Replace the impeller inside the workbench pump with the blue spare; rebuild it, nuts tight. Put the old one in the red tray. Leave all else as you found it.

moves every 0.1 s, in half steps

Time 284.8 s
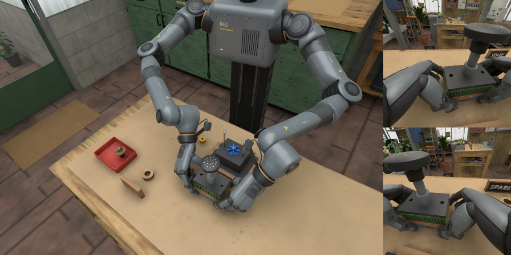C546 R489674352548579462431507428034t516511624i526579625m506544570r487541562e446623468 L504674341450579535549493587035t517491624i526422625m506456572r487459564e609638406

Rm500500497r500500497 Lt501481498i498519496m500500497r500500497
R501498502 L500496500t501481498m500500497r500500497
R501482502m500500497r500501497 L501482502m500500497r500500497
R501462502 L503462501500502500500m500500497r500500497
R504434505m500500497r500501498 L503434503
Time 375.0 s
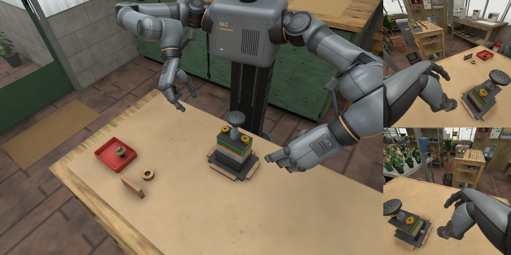C546 R481624397548584474439510421033t517512623i527580625m506543574r487540566e424594502 L540624341474584549579489560033t517488623i527420625m506456575r487460567e618613403

R489494504
hold
hold
hold
hold
hold
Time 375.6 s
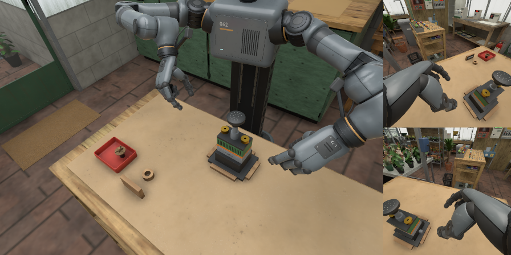C546 R479624397548584474439511421033t517512623i527580625m506543574r487540566e423594504 L541624340474584548579489561033t517488623i527420625m506456575r487460567e618612402

R498500501
hold
hold
R501498502
hold
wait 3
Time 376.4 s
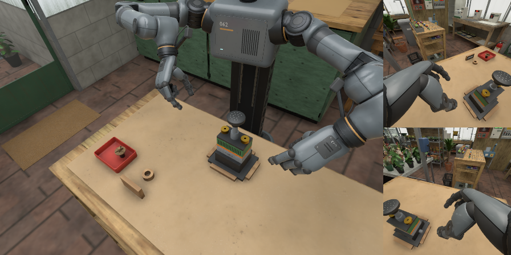C546 R479623397548584474439511421033t517512623i527580625m506543574r487540566e423594504 L541624340474584548579489561033t517488623i527420625m506456575r487460567e618612402

hold
hold
hold
hold
hold
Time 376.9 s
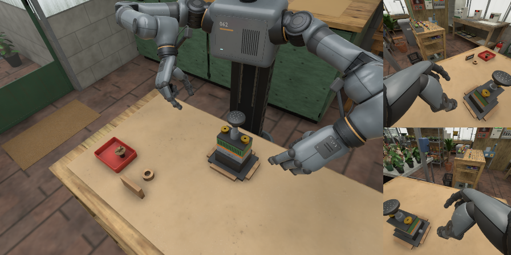C546 R479623397548584474439511421033t517512623i527580625m506543574r487540566e423594504 L541624340474584548579489561033t517488623i527420625m506456575r487460567e618612402

done
